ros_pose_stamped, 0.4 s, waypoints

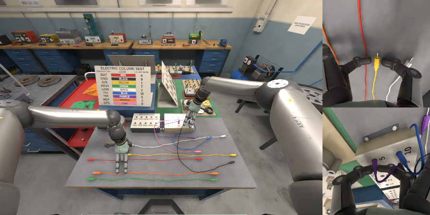R 671 -200 79, 3 24 -97, -96 26 4, 6, tips 0 -15 128, 23 104 127, 0 9 130, -23 104 127. L 412 218 3, -10 -1 -99, 99 -1 -10, 18, tips 0 19 129, 23 -101 131, 0 -17 131, -23 -101 131. Base. Head 0 44. Camera 135 1 688, 72 0 -70, 0 -100 0
right_pose: {position: {x: 0.6706, y: -0.1998, z: 0.0788}, orientation: {x: -0.600, y: 0.790, z: 0.089, w: 0.086}}
right_gripper: {position: 0.0060}
right_thumb: {thumb_x: 0.0000, thumb_y: -0.0149, thumb_z: 0.1279}
right_index: {index_x: 0.0230, index_y: 0.1041, index_z: 0.1274}
right_middle: {middle_x: 0.0000, middle_y: 0.0088, middle_z: 0.1302}
right_ring: {ring_x: -0.0230, ring_y: 0.1044, ring_z: 0.1275}
left_pose: {position: {x: 0.4124, y: 0.2177, z: 0.0027}, orientation: {x: -0.708, y: -0.704, z: 0.041, w: 0.033}}
left_gripper: {position: 0.0182}
left_thumb: {thumb_x: 0.0000, thumb_y: 0.0189, thumb_z: 0.1294}
left_index: {index_x: 0.0230, index_y: -0.1009, index_z: 0.1308}
left_middle: {middle_x: 0.0000, middle_y: -0.0170, middle_z: 0.1310}
left_ring: {ring_x: -0.0230, ring_y: -0.1009, ring_z: 0.1308}
base: {forward: 0.0000, left: 0.0000, turn_left: 0.000}
head: {pan: -0.001, tilt: 0.768}

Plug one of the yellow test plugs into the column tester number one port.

right_pose: {position: {x: 0.6706, y: -0.2005, z: 0.0778}, orientation: {x: -0.601, y: 0.790, z: 0.088, w: 0.083}}
right_gripper: {position: 0.0000}
right_thumb: {thumb_x: 0.0000, thumb_y: 0.0013, thumb_z: 0.1177}
right_index: {index_x: 0.0230, index_y: 0.1034, index_z: 0.1280}
right_middle: {middle_x: 0.0000, middle_y: -0.0185, middle_z: 0.1083}
right_ring: {ring_x: -0.0230, ring_y: 0.1040, ring_z: 0.1277}
left_pose: {position: {x: 0.4145, y: 0.2175, z: 0.0008}, orientation: {x: -0.708, y: -0.704, z: 0.042, w: 0.034}}
left_gripper: {position: 0.0198}
left_thumb: {thumb_x: 0.0000, thumb_y: 0.0201, thumb_z: 0.1306}
left_index: {index_x: 0.0230, index_y: -0.1033, index_z: 0.1284}
left_middle: {middle_x: 0.0000, middle_y: -0.0169, middle_z: 0.1311}
left_ring: {ring_x: -0.0230, ring_y: -0.1033, ring_z: 0.1284}
base: {forward: 0.0000, left: 0.0001, turn_left: 0.000}
head: {pan: -0.003, tilt: 0.769}
